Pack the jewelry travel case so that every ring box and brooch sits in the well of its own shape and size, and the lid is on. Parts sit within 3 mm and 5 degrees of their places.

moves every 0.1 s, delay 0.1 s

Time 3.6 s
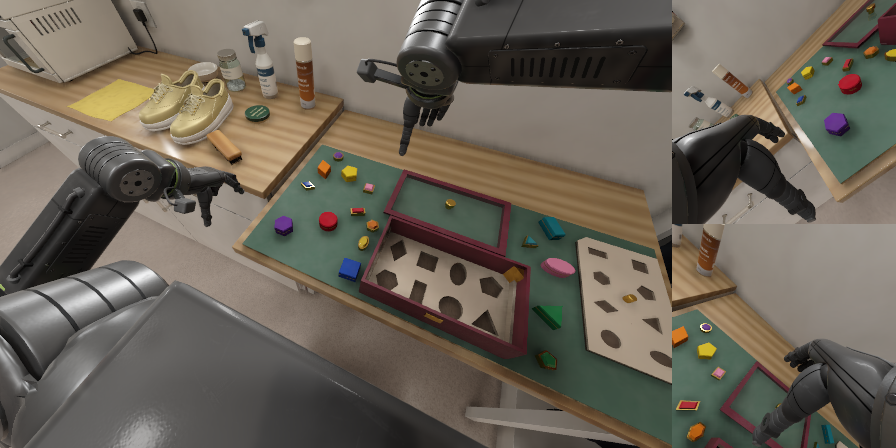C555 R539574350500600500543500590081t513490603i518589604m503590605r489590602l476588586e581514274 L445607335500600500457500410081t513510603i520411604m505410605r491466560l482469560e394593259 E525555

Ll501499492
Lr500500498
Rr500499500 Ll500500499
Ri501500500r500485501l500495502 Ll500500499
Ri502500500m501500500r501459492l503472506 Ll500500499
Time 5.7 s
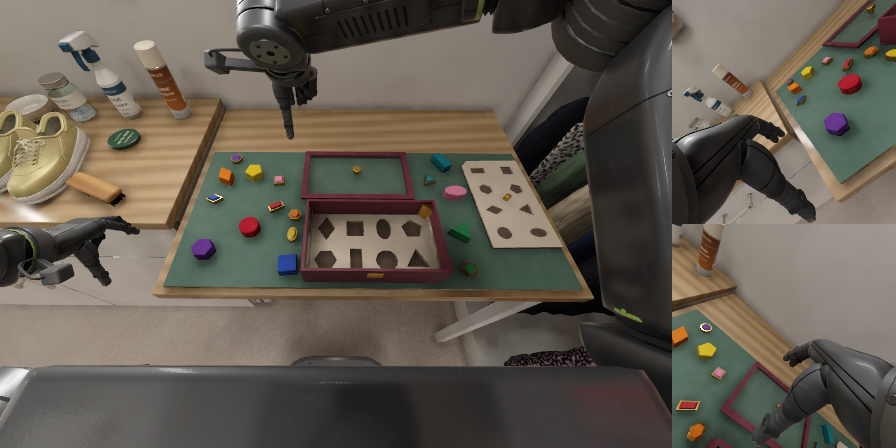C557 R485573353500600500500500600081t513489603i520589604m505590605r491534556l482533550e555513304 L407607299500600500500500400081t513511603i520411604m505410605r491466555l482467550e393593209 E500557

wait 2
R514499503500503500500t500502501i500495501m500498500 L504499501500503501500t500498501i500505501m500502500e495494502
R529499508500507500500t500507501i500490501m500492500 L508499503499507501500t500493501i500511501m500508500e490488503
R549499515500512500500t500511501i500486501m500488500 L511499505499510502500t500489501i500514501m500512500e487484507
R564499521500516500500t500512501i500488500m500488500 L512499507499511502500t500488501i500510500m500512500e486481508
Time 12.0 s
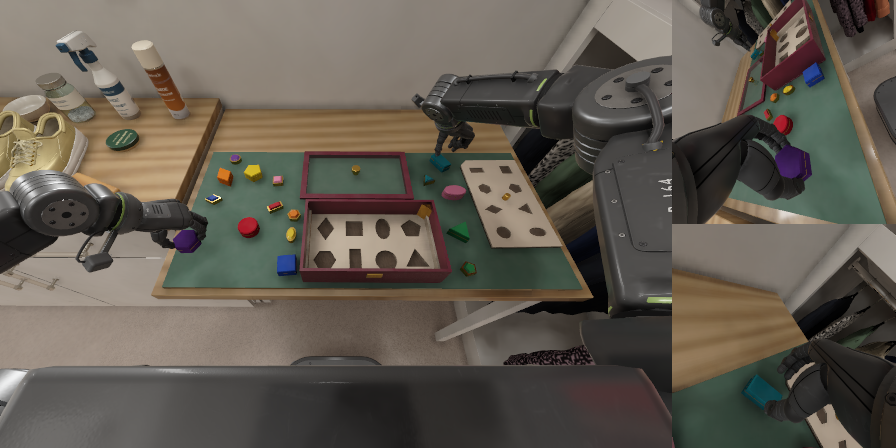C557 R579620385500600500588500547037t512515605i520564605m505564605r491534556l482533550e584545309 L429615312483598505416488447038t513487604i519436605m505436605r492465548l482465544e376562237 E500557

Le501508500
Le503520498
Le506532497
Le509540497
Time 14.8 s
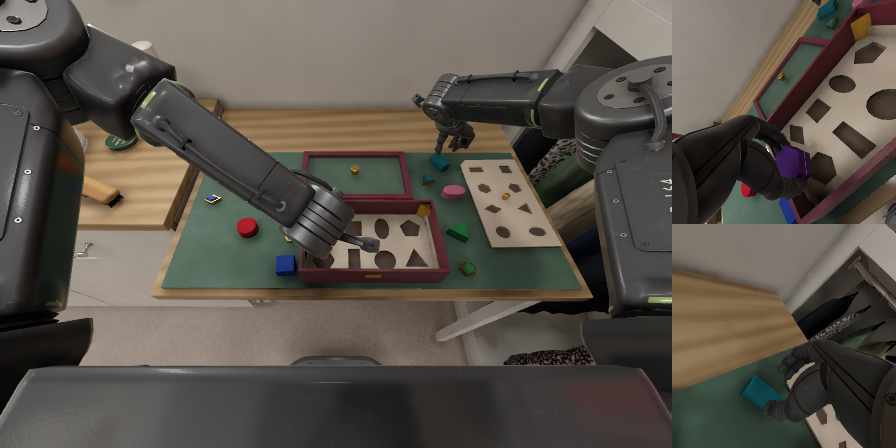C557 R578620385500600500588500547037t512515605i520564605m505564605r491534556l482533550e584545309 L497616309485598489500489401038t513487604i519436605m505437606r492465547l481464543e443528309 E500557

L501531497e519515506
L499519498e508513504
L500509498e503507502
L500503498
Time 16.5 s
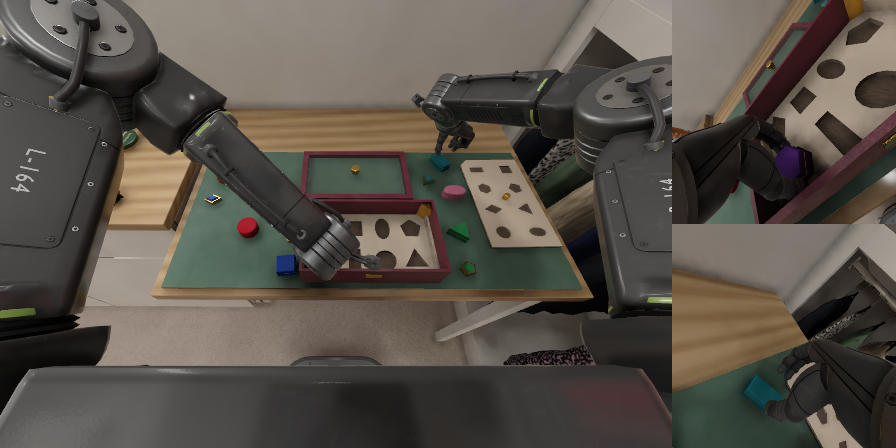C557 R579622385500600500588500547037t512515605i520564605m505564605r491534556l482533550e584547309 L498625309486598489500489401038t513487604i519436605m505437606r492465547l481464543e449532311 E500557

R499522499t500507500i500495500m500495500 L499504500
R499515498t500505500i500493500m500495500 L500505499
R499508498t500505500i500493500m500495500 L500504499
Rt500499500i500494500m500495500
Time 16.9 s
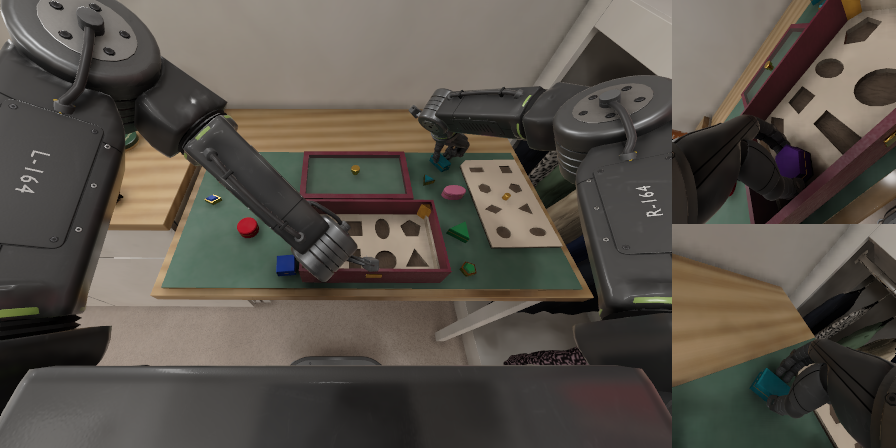C558 R579629385500600500588500547023t513522605i520558606m505558605r491534556l482533550e583551309 L498627309486599490499490401038t513487604i519436605m505437606r492465547l481464543e449533311 E500557

Rt500504499i500498499m500499499r500500499l501500499 L499501499
Rt501509497i499497498m500497498r500500498l501500498
Rt501514496i499495498m500496498r500500497
Rl501500498
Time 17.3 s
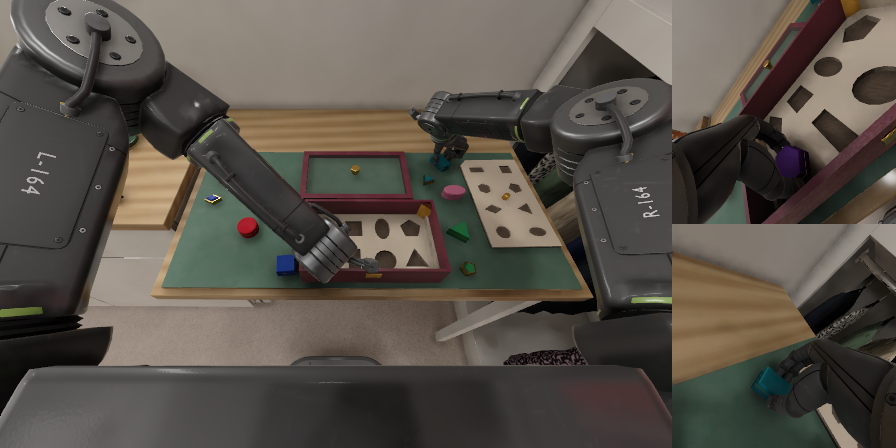C557 R579629385500600500588500547022t513523604i520557605m505557605r492534554l482533549e582551310 L498627309486599490499490401038t513487604i519436605m505437606r492465547l481464543e449534311 E500557

Rr500500498l501500498
R500494498500497500500t501511497r500500498 Lt500494500i500503500m500504499
R499483498500493500500r500500498l500500498 L500500499t500499500i500501500m500501500
R495470493500484500500e525483489 Lt500501500i500499500m500499500
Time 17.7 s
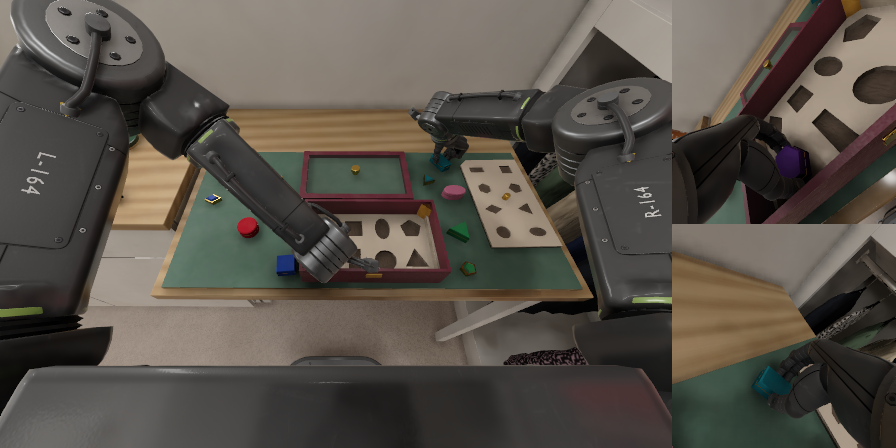C558 R579628385500600500587500549021t513523604i520557605m505557605r492533552l483533547e584550309 L498627309486599490499490401040t513488605i520436605m505436606r492465547l481464543e449534311 E500557

R489459485500474500500r500500498l500500498e537474481 Lt500501500i500498500m500498500
R480457474500465500500e543471475 L499498499t500502500i500497500m500497500
R470462463500459500500m500495498r500500498l500501498e546479470 L499497499t500502500i500497500m500497500
R462471455500456500500 L499489499501501500500t500503500i500496500m500496500
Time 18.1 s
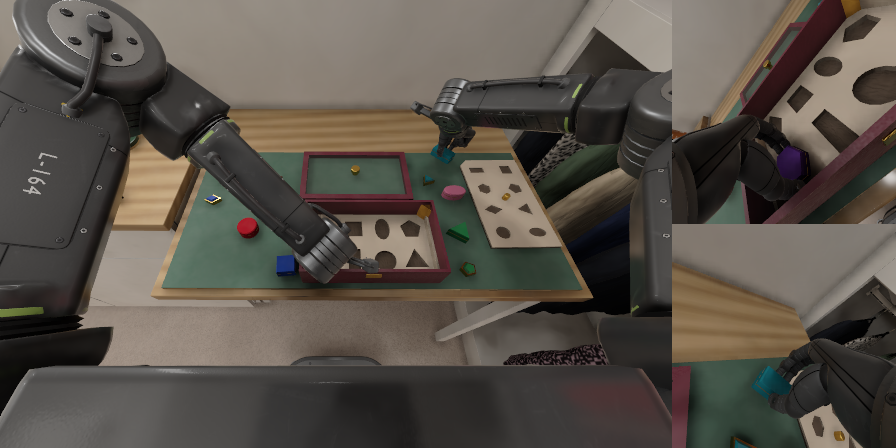C557 R573615378500600500564500577021t513523604i520557605m505557605r492533550l482533545e597541301 L498627309486599490499490401045t513490605i520433605m506433606r492465547l481464543e449534311 E500557

R458480451500455500500 L498475500t500501500r500502502l500500502
R457488448499454501500r500501499l500501499 L490461507501503500500r500501505l500501503
R456494447499454501500 L476451519501506500500r500501504l501502505e457459479
R455497446499454501500 L460454532502508500500t500498500i500501500m500502500r500500506l501502505e439460472
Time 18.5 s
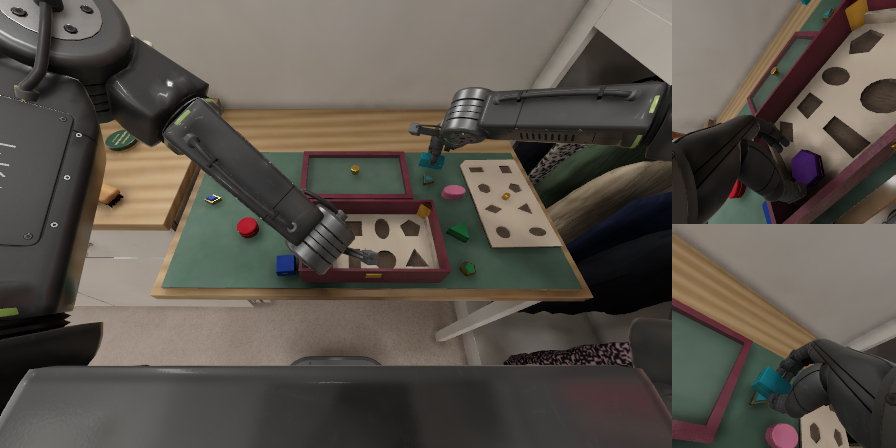C557 R559610362500600501517499599021t513523604i520557605m506557605r492534548l482535543e609538292 L495616312486599491496491401049t513492605i520430605m506430606r492466551l482466546e441525308 E500557

R454499446499454501500 L448464543502509500500t500493500i500503500m500504499r500500503e428474468
R454500446499454500500r500501499e514505487 L441477550503509500500t500498500i500501500m500501500r500500503l500501502e417503468
R455500446499455500500 L437488554503509500500e413530468
R456500446499455501500 L435496555503509500500e418547467
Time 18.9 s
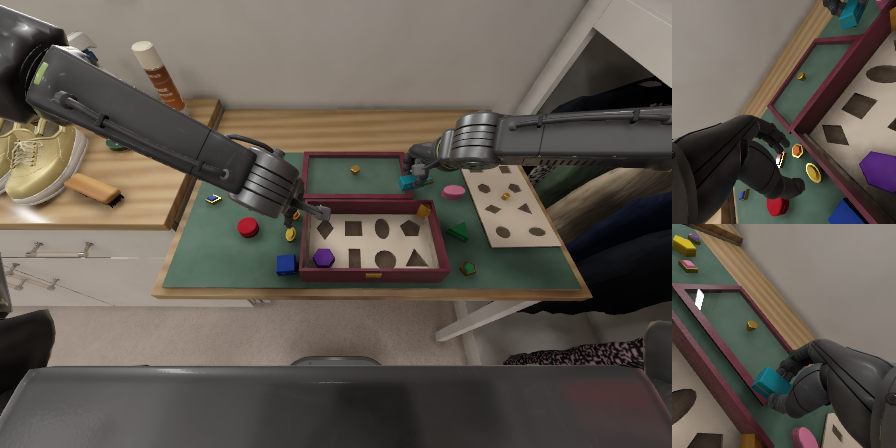C557 R544610344501600500464500593021t513523604i520557605m506557605r492535547l482535543e614539287 L477607328486599495485493401044t513488605i520432605m506432606r492466555l482467550e415522297 E500557

R455499447499454501500 L433499555503509500500e431549465
R456501446499454501500r499501500 L432500555503509500500t500501500e448541467
R456503446499454501500e490498511 L432500555503509500500
R458507448499455501500e486504516 L433502555504509500500e475522478
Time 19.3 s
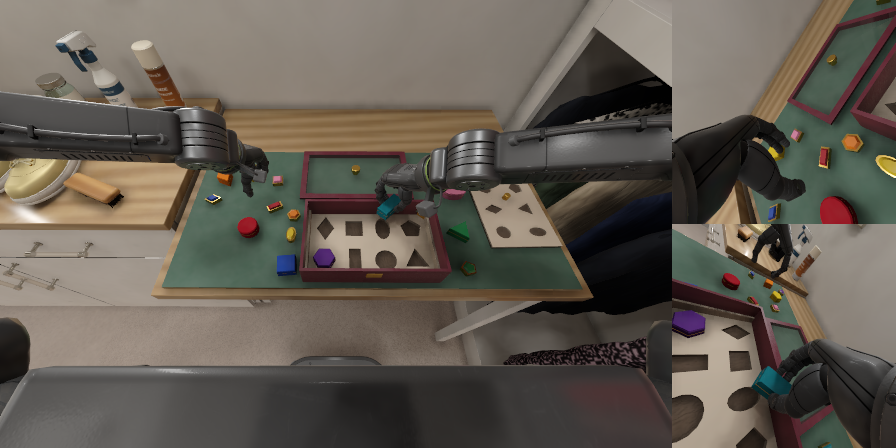C557 R530610326501600500422500562021t513523604i520557605m506557605r491536547l482535543e613537288 L455607347486599499474495403045t513489605i520432605m506432606r492466555l482467550e395536286 E500557

R460513451499457501500e480505522 L435506555504509500500e485521487
R465520457499460501500 L440513551504508500500
R472525466499465501500 L447522545503507500500
R481528476499472501500 L460529534503506500500
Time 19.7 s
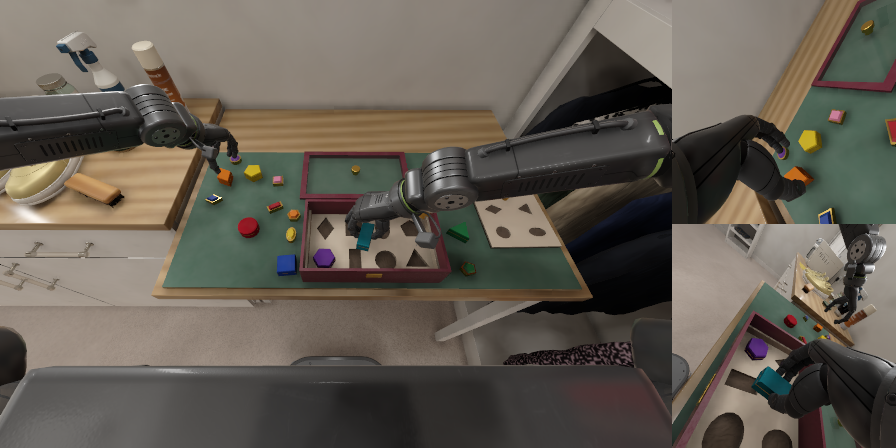C557 R518616312500600500402500520021t513523604i520557605m506557605r491536547l482535543e606539295 L434611364487599503465498406045t513489605i520432605m506432606r492466555l482467550e391543283 E500557

R489526485500480501500e486520514 L476531521503505500500
R496521492500487500500e493523508 L490526510
R499514495e498517504
hold
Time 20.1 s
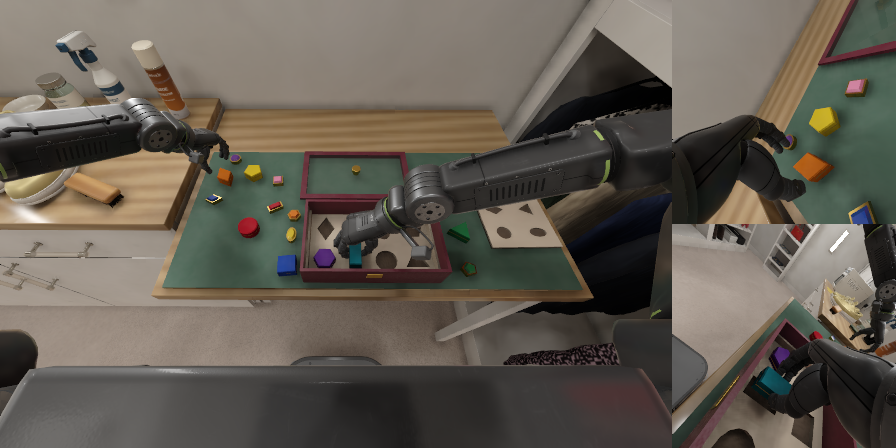C557 R515623308500600500400500501021t513523604i520557605m506557605r491536547l482535543e603545299 L428620370487599505461500408045t513489605i520432605m506432606r492466555l482467550e393547284 E500557

R501503498
L501500499
hold
hold
hold
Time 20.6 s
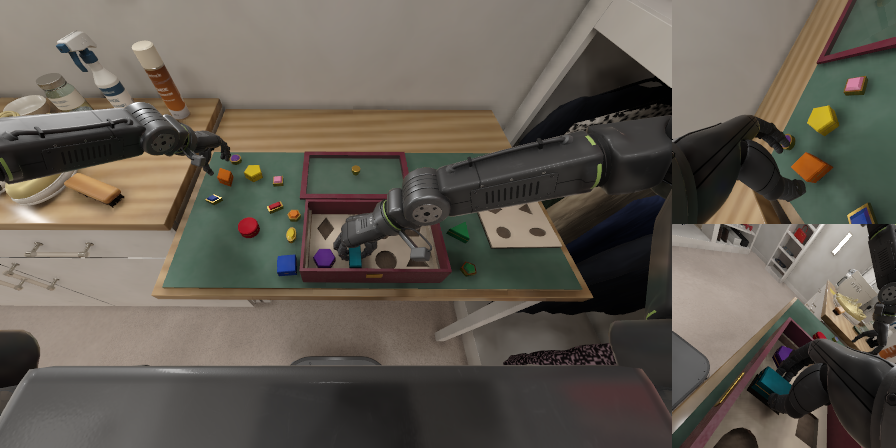C557 R515624308500600499400500500021t513523604i520557605m506557605r491536547l482535543e603546299 L428620370487599506461500408045t513489605i520432605m506432606r492466555l482467550e393548285 E500557

hold
hold
L502499499
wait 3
L501499498
hold
hold
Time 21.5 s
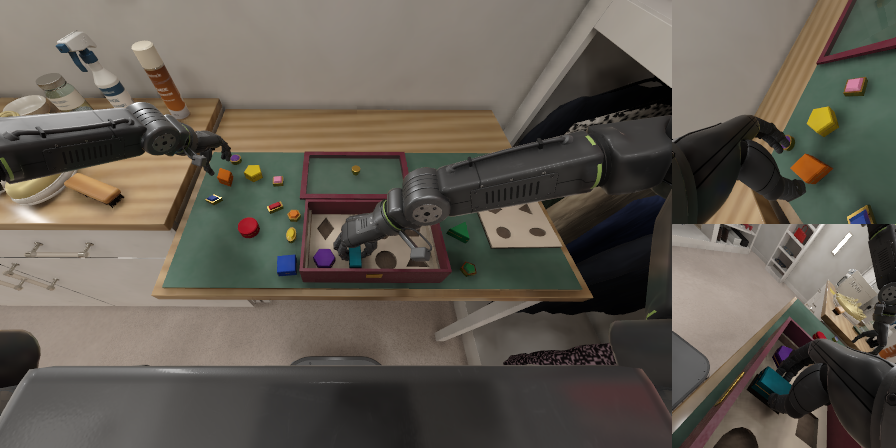C557 R515624308500600499400500500021t513523604i520557605m506557605r491536547l482535543e603546299 L428620370487599506461500408045t513489605i520432605m506432606r492466555l482467550e393548285 E500557

R501501499499501500500 L501509498
R502502500498502499500 L501519498t500497500i500503500m500504500
R502504500 L501524499t500495500i500505500m500506500
R501505499 L501523499i500505500
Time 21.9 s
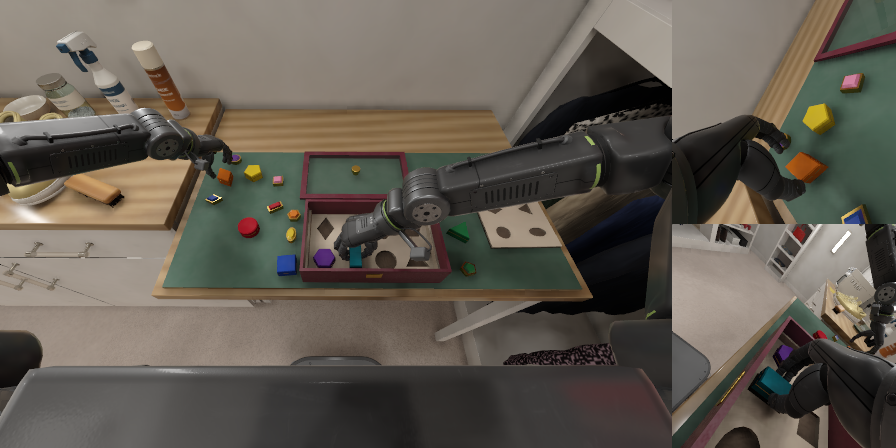C557 R515625309501600498400501502021t513523604i520557605m506557605r491536547l482535543e603546299 L428625370487599506461500408040t513487605i520434605m506435606r492466555l482467550e393550286 E500557

R500507499 L501515499t500495500i500505500m500506500
R500509498 L501508499t500496500i500505500m500506500
Lt500496500i500505500m500503500
R501504499 Lt500500499i500505500m500500499
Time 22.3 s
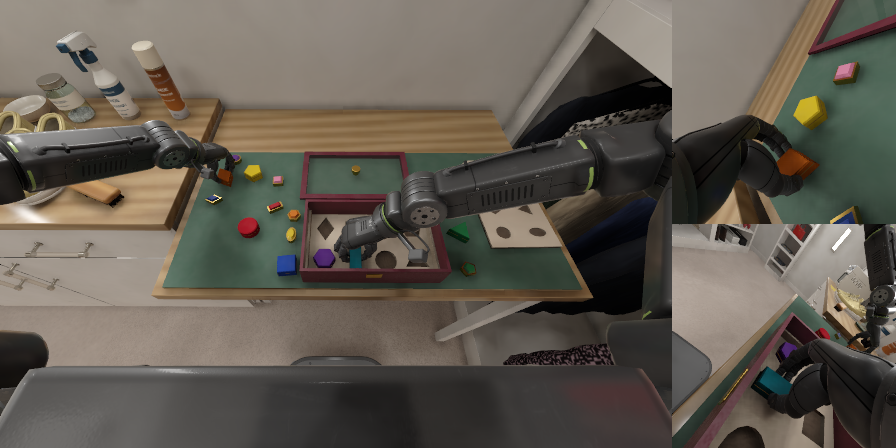C557 R515627308501600498400501502021t513523604i520557605m506557604r491536547l482535543e602548300 L428629370487599506461500408031t513483605i520440606m506440606r492466555l482467550e394552287 E500557

Lt500497499i500502499m500503498
Lt501492498i500503499m500506498r500500499l501500499
Lt501487498i499504499m500507499r500500497l501500498
Lt501487498i499505499
Ll501500498
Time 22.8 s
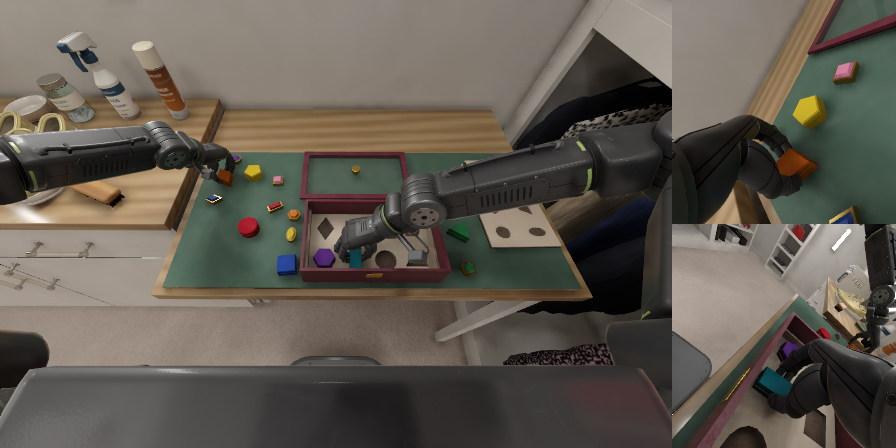C557 R515627309501600498400501502021t513523604i520557605m506557604r491536547l482535543e602548300 L428630370487599506461500408029t513482604i520441605m506441605r492466554l482467548e394552287 E500557

R500499500500499500500 Lm499507498r500500498l501500498
R500497498 Lr500500498
R500497497 Lr500500498l500500498
R501499496
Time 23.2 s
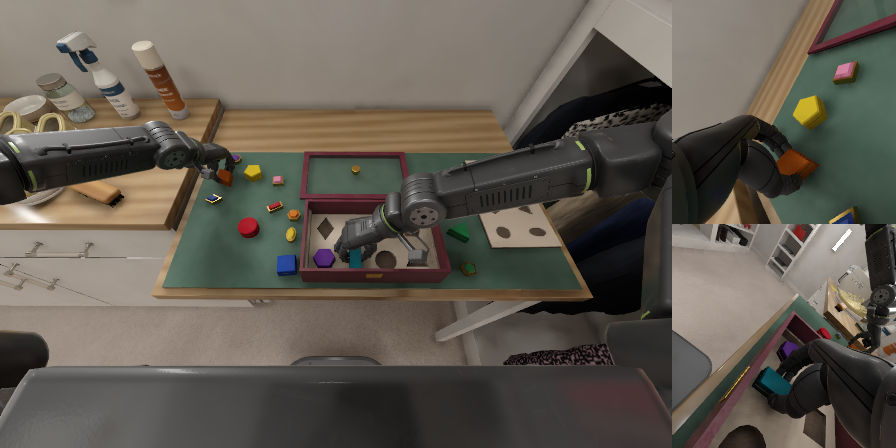C557 R515627308501600498400501501021t513523604i520557605m506557604r491536547l482535543e602548300 L428629370487599506461500408029t513483604i519441605m505441605r492466551l483467546e394552287 E500557

R501500497 Lr500500498l500500498
R500501498
R500502499
R500502499 Lr500499498l500499499
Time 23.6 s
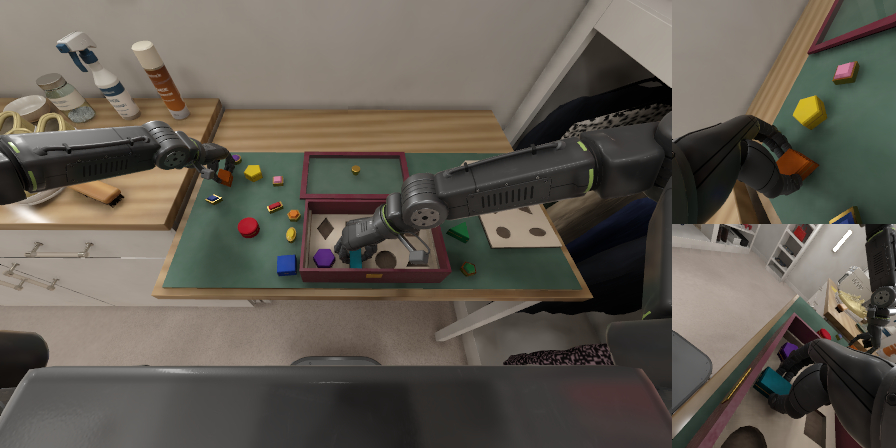C557 R515627308501600498400501501021t512523604i520557605m506557604r491536547l482535543e602548299 L428629370487599506461500408029t513483604i519441605m505441605r492467549l483467544e394552287 E500557

hold
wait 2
Rt503511497i500494498m499496499 Lr499499499l500499500
R500500498t502509498i500495499m499497500 L501498499
R500501498t500503500i500498500m500499500 L501489498500501500500
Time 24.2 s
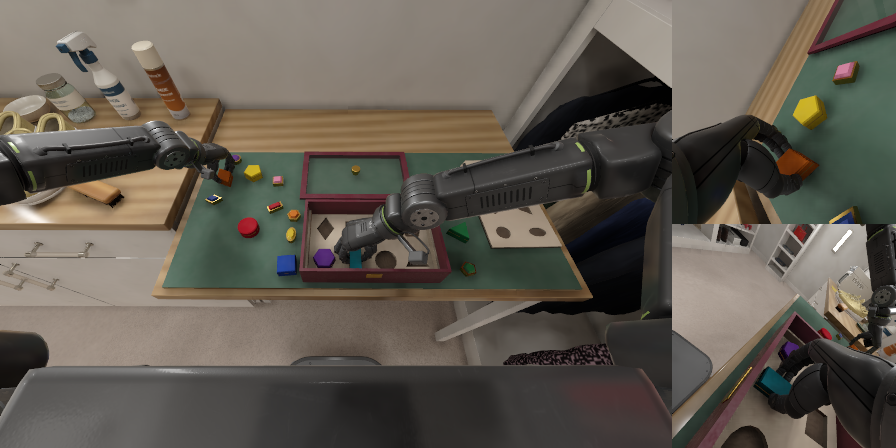C557 R515628308501600498400501501021t513523604i520557605m505557605r491536547l482535543e602548300 L428629370487599506461500408029t513483604i519441605m505441605r492465547l482466543e394552287 E500557

Rt500499500i500501500m501500500 L502478497500503500500e499486498
Rt500499500i499502500m501501500 L509463494500506500500e496482494
R501500498t500499500i500503500m500503500 L517453489500509500500e495479492
R501498499t500498500i500503500m500503500 L530453481500511500500
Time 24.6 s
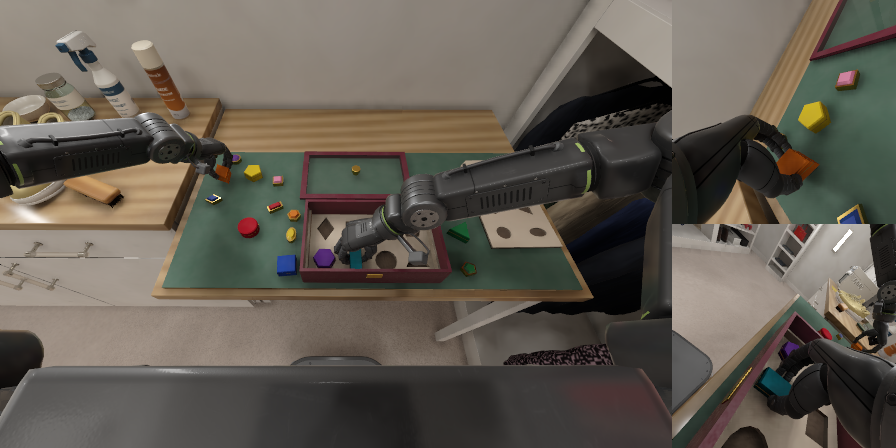C557 R515628308501600498400501501024t512521604i520558605m506558605r491536547l482535543e602548299 L430621369487599506457500410029t513483604i519441605m505441605r491465547l482465543e393546284 E500557

R501495499 L541459474500512500500
R501485500501503500500t500498500r500500501l500500501 L551470469500513500500
R504474501501507500500t500497500i500502500m500501500l500499503 L556480466499513500500
R514463509502516500500t500492500i500507500m500507500r500498505l500499502 L559489464499513500500e508491508
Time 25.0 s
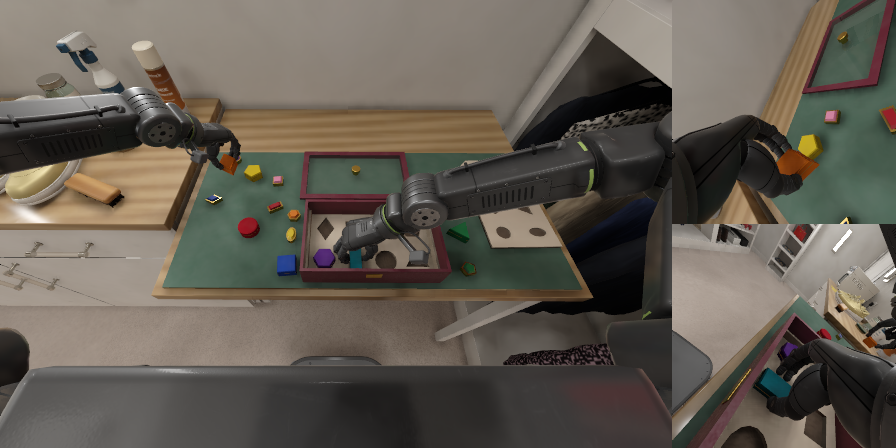C557 R516625308501600498400501503029t512519605i520561605m506561605r491536548l482535544e604546298 L443609361488599508445501417029t513483604i519441605m505441605r491465547l482465543e392542282 E500557

R527459518503525500500t500492500i500507500r500499503l501499504 L559495463499513500500e511493512
R543464529503532499500l500500503 L560498463500513500500e514494515
R554474538503536499500r500500502e536492459 L560499463500513499500e516496518
R561485544504539499500m500501500e533500460 L560500463500513499500e521497521
